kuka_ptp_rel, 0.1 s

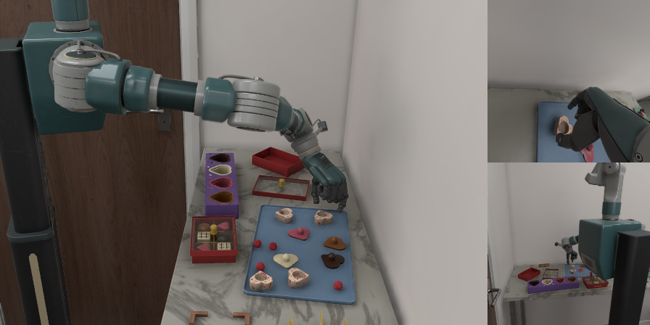R joints 84 21 -113 75 -124 82 -59, 639 -127 54, 0 -1 -100, 56 -83 1, 36, tips 15 12 124, 15 82 126, 6 44 74, -10 40 66, -21 39 59. Torso joints 808. Base. Camera 97 -1210 716, 25 87 -42, 96 -27 1

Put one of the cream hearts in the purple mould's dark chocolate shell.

PTP_REL {A1 0.42, A2 1.21, A3 -0.56, A4 1.81, A5 -1.19, A6 -1.83, A7 -1.86}
GRIP(35.7)
